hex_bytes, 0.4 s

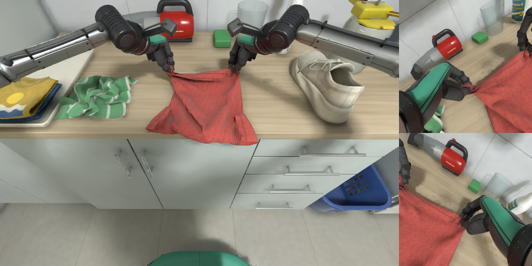R 109 351 515, -21 97 9, -11 -12 99, 0, tips 17 43 122, 24 57 125, 6 55 124, -10 43 56, -22 42 51. L -96 350 513, 22 97 9, -11 12 -99, 0, tips 16 -42 123, 24 -53 125, 5 -51 123, -10 -43 56, -22 -42 51. Base. Head 0 46. Camera 1291, 0 80 60, 100 0 0

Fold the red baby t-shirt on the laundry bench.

7E481F86E82F807807FFF8008008008008008008008008008008008008008008007DD7E186B7DD8067FBFFF800800800800800800800800800800800800800800800800800800800800
